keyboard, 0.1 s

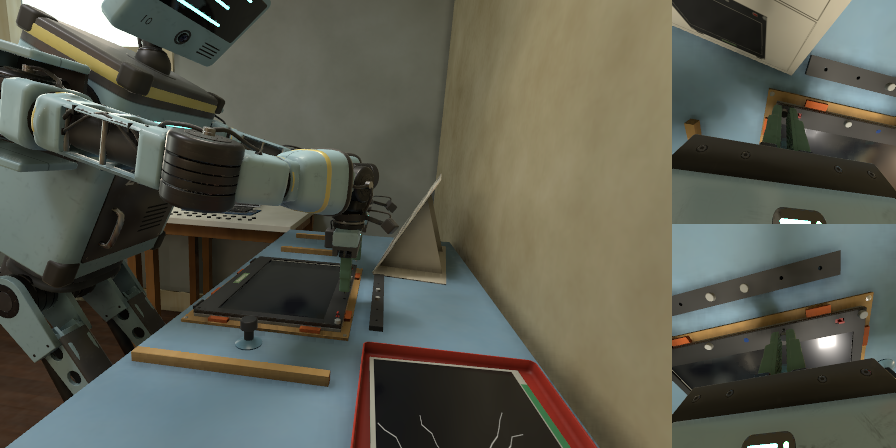R 33 264 711, 0 100 0, -13 0 -99, 8. L 70 264 941, 1 100 0, -13 0 -99, 9. Base. Camera 311, 1 19 98, 100 -5 0

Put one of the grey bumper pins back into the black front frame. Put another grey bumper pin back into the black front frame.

R> x8 L> w1 x9
